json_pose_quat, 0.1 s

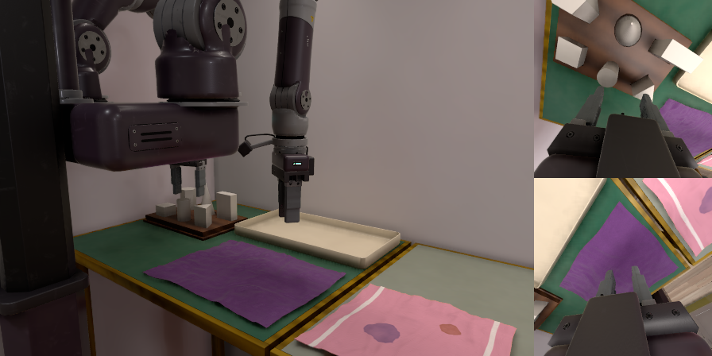R 285 -179 140, -1 0 -100, -59 -80 0, 32. L 365 230 116, 0 0 -100, 27 -96 0, 66. Base. Camera -338 -641 361, 75 63 -19, 64 -77 0
{"right": {"position": [0.285, -0.179, 0.140], "rotation": [0.000, 0.950, -0.313, -0.005], "gripper": 0.032}, "left": {"position": [0.365, 0.230, 0.116], "rotation": [0.001, -0.991, -0.137, 0.002], "gripper": 0.066}, "base": [0.000, 0.000, 0.000]}

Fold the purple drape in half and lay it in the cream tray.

{"right": {"position": [0.279, -0.187, 0.131], "rotation": [0.001, 0.931, -0.366, -0.002]}, "left": {"position": [0.349, 0.210, 0.114], "rotation": [-0.001, -0.976, -0.216, 0.002]}}
